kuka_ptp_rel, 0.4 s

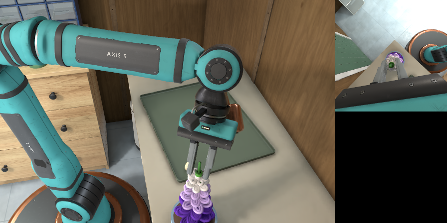R joints 37 -16 107 -25 92 -83, 335 -324 260, -29 -31 -91, -71 70 -1, 25. Camera 129 -660 785, 28 68 -67, 93 -38 -1

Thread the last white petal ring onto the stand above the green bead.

PTP_REL {A1 -8.19, A2 -0.41, A3 -1.59, A4 0.49, A5 5.04, A6 6.72}
GRIP(31.6)
